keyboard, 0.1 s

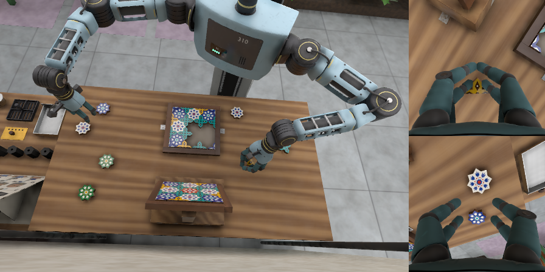R -411 809 456, 3 100 4, -87 1 49, 53, tips 19 -35 131, 19 34 131, -19 34 131, -19 -34 131. L 233 832 268, -32 93 -19, -49 1 87, 0, tips 19 6 130, 19 -7 130, -19 -14 131, -19 16 131. Base. Camera 897, 7 91 42, 100 -8 0

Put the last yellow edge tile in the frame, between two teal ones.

R> a8 f2 w1 e1 L> a22 w20 e5
